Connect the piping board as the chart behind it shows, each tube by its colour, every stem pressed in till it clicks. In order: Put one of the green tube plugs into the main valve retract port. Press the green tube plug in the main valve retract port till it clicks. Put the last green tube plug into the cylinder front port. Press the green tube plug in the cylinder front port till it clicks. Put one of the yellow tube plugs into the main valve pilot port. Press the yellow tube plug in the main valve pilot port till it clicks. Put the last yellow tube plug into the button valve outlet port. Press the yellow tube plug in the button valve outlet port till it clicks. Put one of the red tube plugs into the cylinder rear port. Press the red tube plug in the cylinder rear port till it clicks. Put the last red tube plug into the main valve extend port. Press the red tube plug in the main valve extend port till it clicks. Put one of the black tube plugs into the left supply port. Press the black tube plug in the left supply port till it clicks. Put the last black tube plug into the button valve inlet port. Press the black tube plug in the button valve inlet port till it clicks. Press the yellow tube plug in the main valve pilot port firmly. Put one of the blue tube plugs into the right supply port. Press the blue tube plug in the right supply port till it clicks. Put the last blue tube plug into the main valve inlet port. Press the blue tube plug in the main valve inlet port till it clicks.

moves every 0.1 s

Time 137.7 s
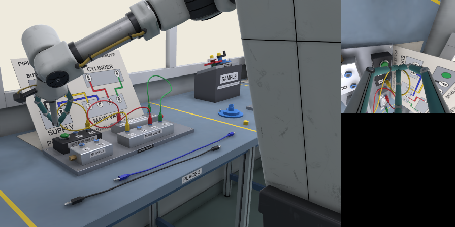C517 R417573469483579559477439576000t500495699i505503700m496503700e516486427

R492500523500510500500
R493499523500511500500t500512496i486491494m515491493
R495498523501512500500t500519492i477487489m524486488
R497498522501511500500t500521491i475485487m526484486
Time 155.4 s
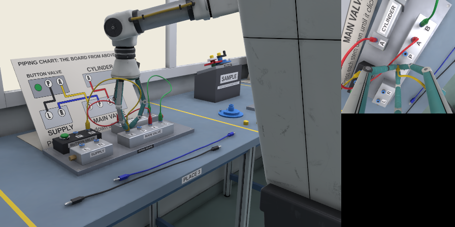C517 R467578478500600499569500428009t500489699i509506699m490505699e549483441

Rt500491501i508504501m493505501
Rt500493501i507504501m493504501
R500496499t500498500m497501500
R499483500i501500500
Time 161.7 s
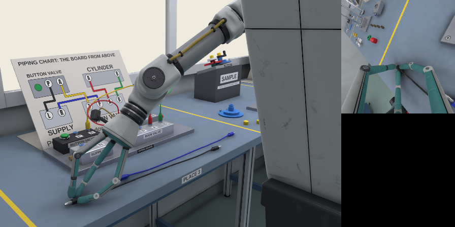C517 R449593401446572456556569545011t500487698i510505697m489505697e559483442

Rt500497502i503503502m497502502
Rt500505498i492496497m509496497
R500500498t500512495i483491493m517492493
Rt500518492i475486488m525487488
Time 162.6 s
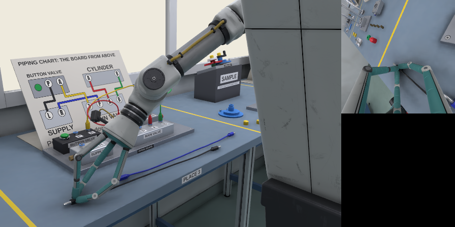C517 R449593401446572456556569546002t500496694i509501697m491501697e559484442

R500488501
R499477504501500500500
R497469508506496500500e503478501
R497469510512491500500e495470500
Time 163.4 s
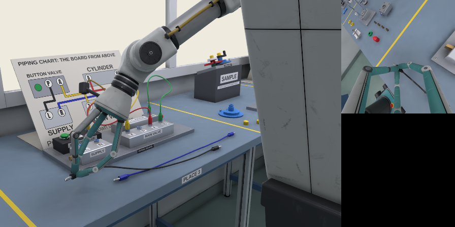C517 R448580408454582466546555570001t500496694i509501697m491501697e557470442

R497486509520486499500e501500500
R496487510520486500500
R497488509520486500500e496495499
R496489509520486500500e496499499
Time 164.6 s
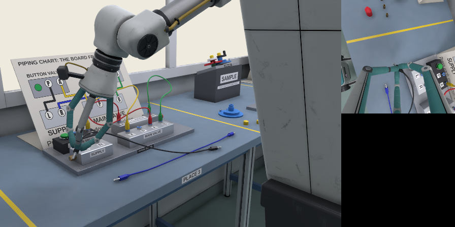C517 R445571422463592508500492600001t500496694i509501697m491501697e552466441

R498493510520486500500
R498493511520486500500
R498494511520486500500
R497494512520485499500
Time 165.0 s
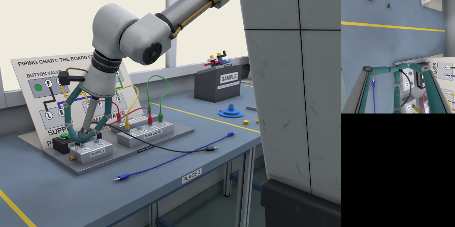C517 R444569427460589522484469594001t500496694i509501697m491501697e550465441

R498495512520485499500e502512502
R498496512519485499500e506519503
R499497512519486500500e510523504
R498497513520486500500e508520503
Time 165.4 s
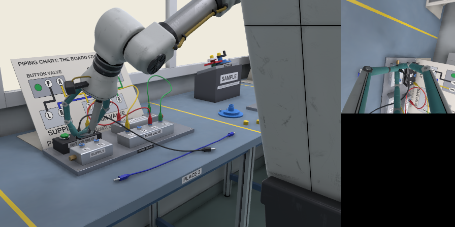C517 R443568433456583534468450581001t500496694i509501697m491501697e551469441

R498498512520486500500e510524503
R498497513520486500500e508520502
R498498515520486500500e510520502
R498500518519486500500e514524502
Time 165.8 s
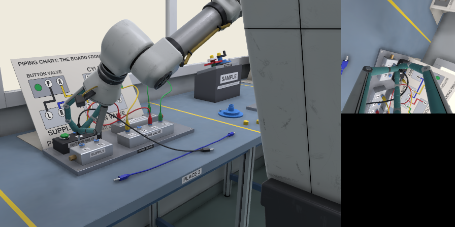C517 R442567439450574545456434561001t500496694i509501697m491501697e553476442

R497503523517488500500
R496507526513490500500
R497511522509494500500
R497513514
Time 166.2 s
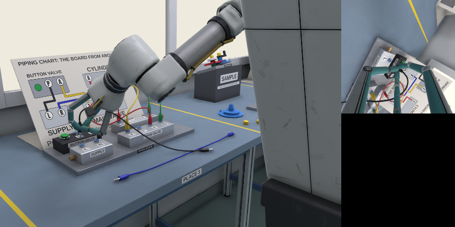C517 R441569447445568549450426546001t500496694i509501697m491501697e557482442

R498510507
R499505502
hold
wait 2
R500501498
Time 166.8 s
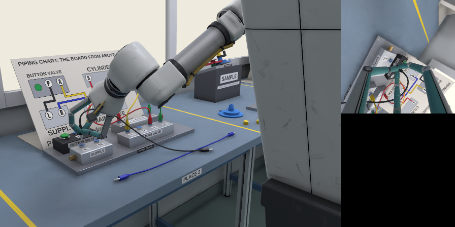C517 R440571449445567550450426545001t500496694i509501697m491501697e557484442

R500503498
R500505498e505509500
R500506499e504514499
R500506499e506515499
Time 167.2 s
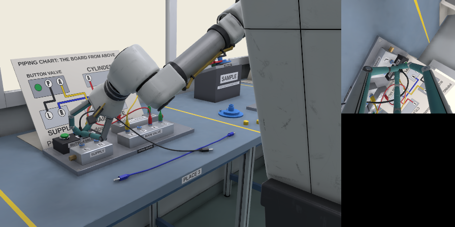C517 R440573448445567550450426545001t500496694i509501697m491501697e557486442

R500506499
R500506498
R501506498
R501506498
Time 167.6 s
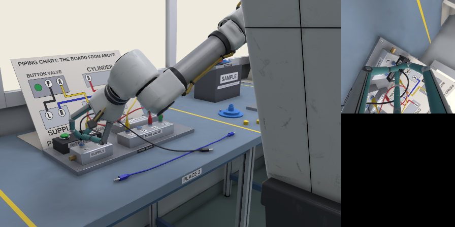C517 R441576449445567550450426545001t500496694i509501697m491501697e558490442

R501505498
R501506498
R501506498
R500506498
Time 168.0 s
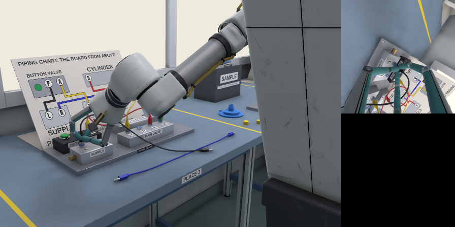C517 R441577448445567550451426545001t500497694i509502697m491502697e558491441

hold
hold
hold
R501501498t500506498i478490490m522490490
R500499499499500499500t500499501i487496495m512496495
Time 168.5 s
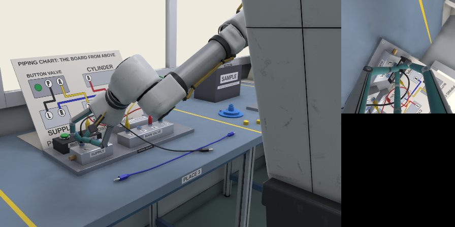C517 R441577448445567550451425545001t500498694i509502697m491502697e558492441

R499496500494500493500t500491504i499503500m501503500
R497492502489500488500t500488505i505506502m495506502
R495488504485500483500t500489504i505506502m495506502e481458501
R494487504484500482500t500495501i505505502m495505502e474452498
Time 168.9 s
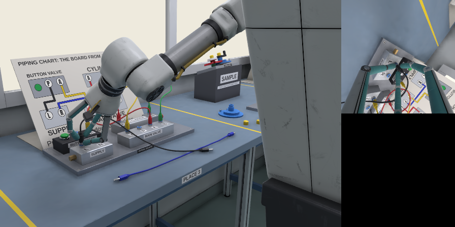C517 R441577449453577543443436552016t500485699i513506699m487507699e555484442

R494486503483500481500t500499500i503504501e470453495
R494488502484500482500i500501500m500500501
R496491500488500487500i499499500m501499500
R498494499
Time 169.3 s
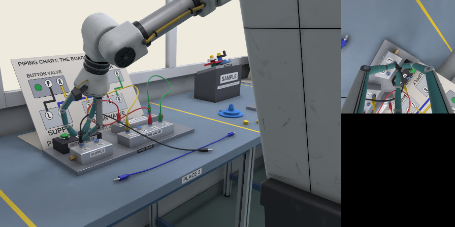C517 R440574449470591527432460561020t500484699i514509700m486508700e545471440

hold
hold
hold
hold
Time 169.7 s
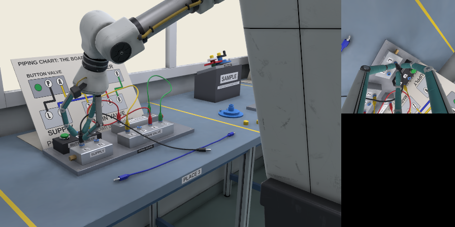C517 R440574449471592526431461562019t500484699i514508700m486508700e544470440

hold
Rt500502500i497498500m503498500
Rt500505500i495497500m505497500
Ri495497500m505497500
Rt500505500i495497500m505497500
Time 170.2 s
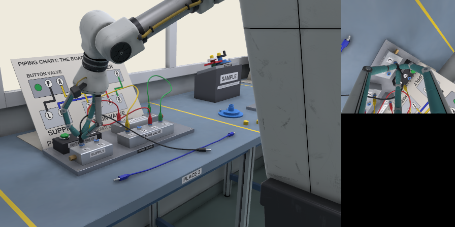C517 R440574449471592526432461562009t500489699i509506700m490505700e544470440

Rt500505500i495497499m505497499
R500499498t500505500i499499499m501500499
R500501498t500504498i493496497m507496497
R500503498t500510496i485491494m516491494
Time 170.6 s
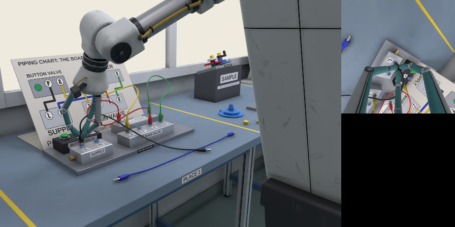C517 R440574449471592526432461562005t500492699i508505700m492505700e544470440

R500506499t500515493i478487490m523487490
R500508499t500515493i477487489m524486489
R500510499t500513495m523487489
R500512499
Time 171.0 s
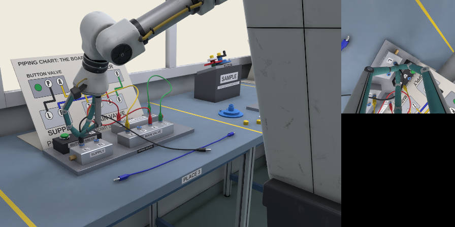C517 R440574449471592526432460561000t500497697i507503699m493504699e544471440

R501513499
R501513499i478488490
R501514499
R501514499
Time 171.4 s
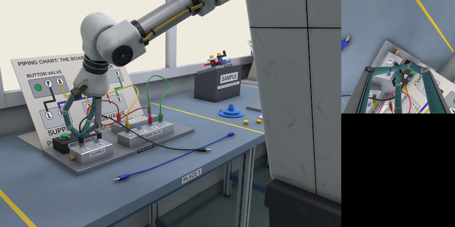C517 R440575449470592527432460561000t500497696i507503699m493504699e544471440

R502514499
R502514499
R502514499
R501511499500500499500
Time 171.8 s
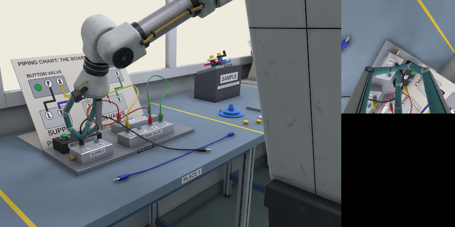C517 R440576449470592527432460561000t500497697i507503699m493504699e544472440

R502512498
R502513498501500499500
hold
R502514498
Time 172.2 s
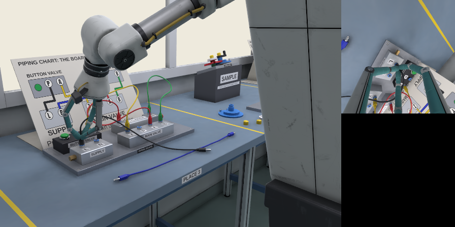C517 R440576449470591528432459561000t500498696i507504699m493505699e544472440

hold
R503514498
R503515498500500499500
hold
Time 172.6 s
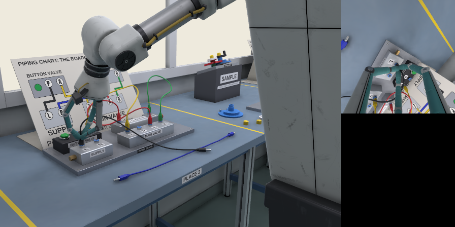C517 R440576449469591529432458560000t500498696i507504699m493505699e545473440

R503515499500501499500
R503515499500501499500
hold
hold
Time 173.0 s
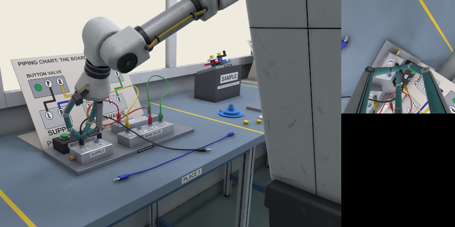C517 R440576449469590530433457560000t500498696i507505699m493505699e545473440

hold
R501497499499500499500m522486490
R502493499t500503498i486491493m515490493
R503490498t500491502i499499498m501498498
R505486496500500499500t500484503i508505500m492505500
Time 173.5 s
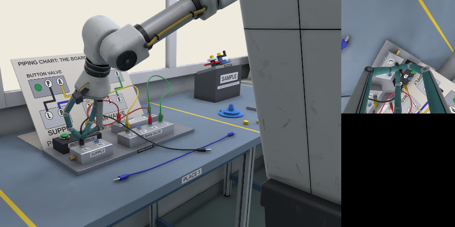C517 R441575449469591529433458561001t500496697i508503699m493503699e546472440

R511478493t500485503i509507501m490507501
R520472492
R536470494499499498500e536478505
R550471500498498496500e547476505
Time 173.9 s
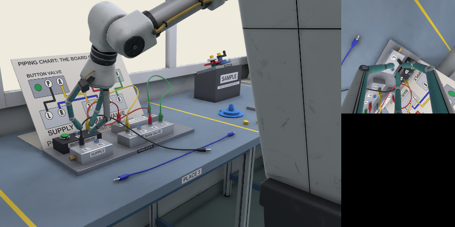C517 R447567447470591529432458560025t500481699i516509700m483509700e553467441

R556479508495494487500e539473502
R555487515492490478500e519473498
R548494518489486472500
R543499518487485469500
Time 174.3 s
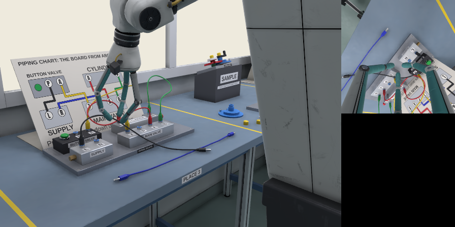C517 R466562451486597520420477556025t500481700i517509700m483509700e562459441

R541503518486484468500
R540506519486484468500
R539510519486484468500
R538512519487484468500
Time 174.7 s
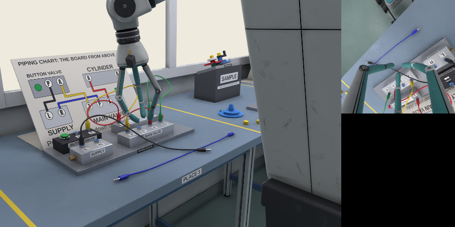C517 R482565457519598505410515540025t500481700i517509700m483509700e553458440

R537514519487484468500e450522491
R537517519487484468500
R538520519487484469500
R538523518488485470500
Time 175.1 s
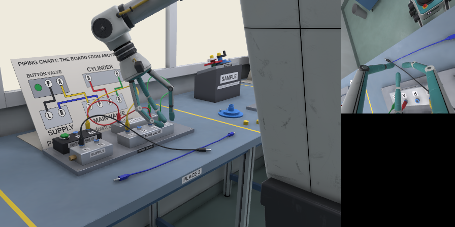C517 R497570464553585497417552518025t500481700i517509700m483509700e537467437

R536525517491487476500
R533525514494491483500
R527523510497494490500
R520520506
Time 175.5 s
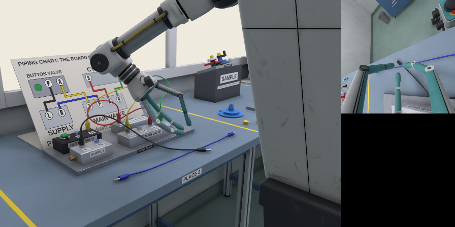C517 R510577469571570497430571503025t500481700i517509700m483509700e530479434

R512513502
hold
hold
hold
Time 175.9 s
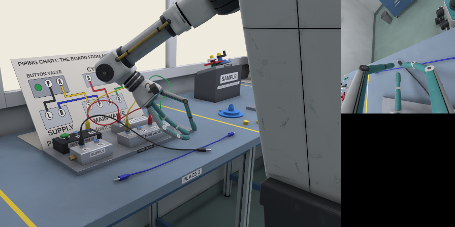C517 R513581470572569498431572502025t500481700i517509700m483509700e530482435

hold
R505505497504501501500
R511511495508501502500
R517516495510501503500
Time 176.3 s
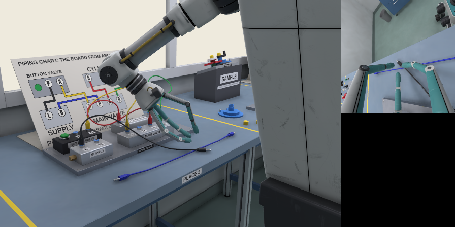C517 R515584470571570501430571506025t500481700i517509700m483509700e532481435

R519518495510500503500e524506511
R518517496508500502500e524511509
R515516497505500501500e519513506
R512511499e512510503
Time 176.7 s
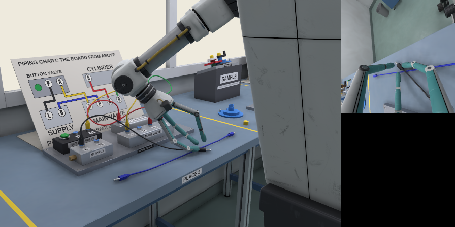C517 R521590470570571507429569512025t500481700i517509700m483509700e540483439

R509509499t500503500i497499500m503499500
R506506499t500503499i495498499m505498499
R503504498t500510497i488493496m513493496
R501503498t500504500i497498500m503498500
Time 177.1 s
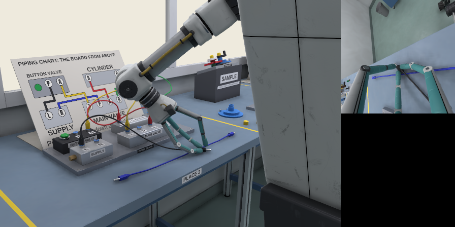C517 R523592470570571507428569512009t500488698i510505698m491505698e542485439

Rt500504499i494496498m506496498
R500501499t500509497i485492494m515492494
Rt500515494i480490491m521489490
Rt500509496i482493492m518492492
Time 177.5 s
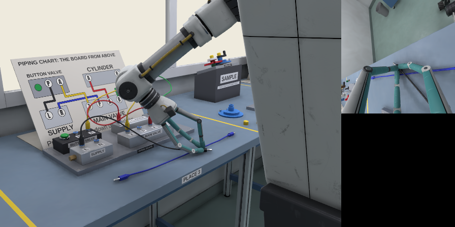C517 R523593470570571507428569512002t500495696i509501697m491501697e542486439

Rt500511495i476490488m524490488
hold
hold
hold
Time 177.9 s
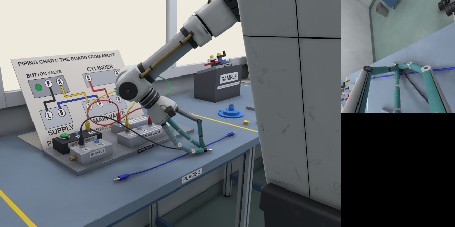C517 R523593470570571507428569512001t500497695i509501697m491501697e542486439

hold
R500498499
hold
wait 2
R500493499
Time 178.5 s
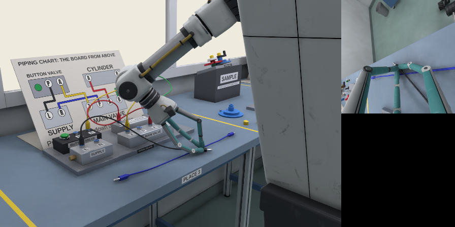C517 R523593470570571507428569512001t500497694i509501697m491501697e542486439

R500488499
R500482499
R500481498
R500485498
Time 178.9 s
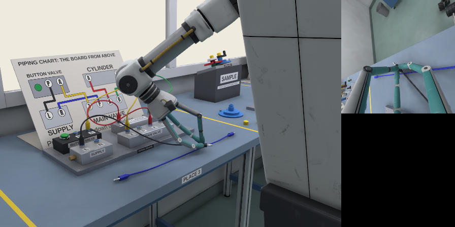C517 R523589470570571507428569512001t500497694i509501697m491501697e543483439

hold
hold
hold
hold
R497487497
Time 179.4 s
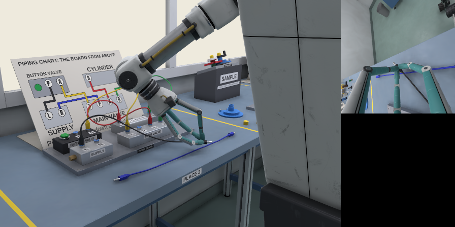C517 R523587470570571507428569512001t500497694i509501697m491501697e544482440

R492476495501500501500
R481466491502501505500e502478501
R471462487503502509500e504475501
R465465484504503514500e510472501
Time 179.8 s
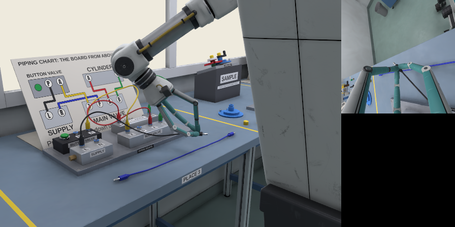C517 R517578468566574508425565514001t500497694i509501697m491501697e545475440

R464470483504504519500
R466476484505505522500
R466480485505505523500
R466483486505505523500
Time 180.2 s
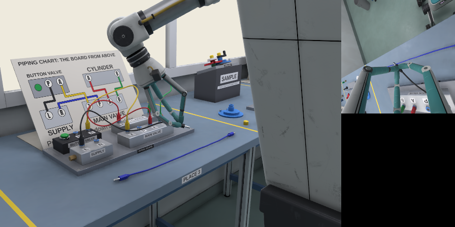C517 R504570463548587510413545521001t500497694i509501697m491501697e552467441

R465485487506505523500
R464486488506505523500e524491502
R464487489506505523500
R464489490505505523500
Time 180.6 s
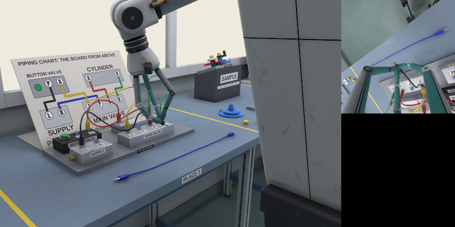C517 R491567460524596514406519529001t500497694i509501697m491501697e559464442

R464490492505505524500
R463492494505505524500
R463493496506504524500
R462494498506504524500
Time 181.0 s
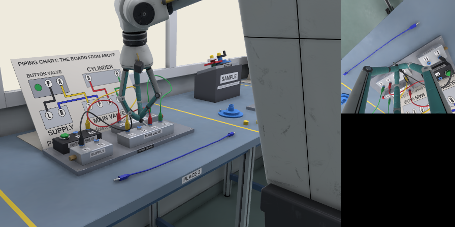C517 R478564458502598519406495534001t500497694i509501697m491501697e565465443

R463495501506504524500
R463496503506505524500e513515502
R463498505506505523500e511517501
R463500506506504523500e511521501
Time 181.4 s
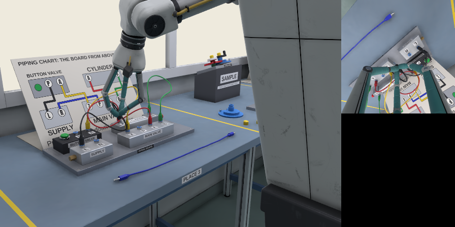C517 R462563460474593528415465538001t500497694i509502697m491501697e569470443

R463501508506504524500e510528501
R463503511506504524500e507533501
R463505513506504524500e504537500
R459507516506504522500
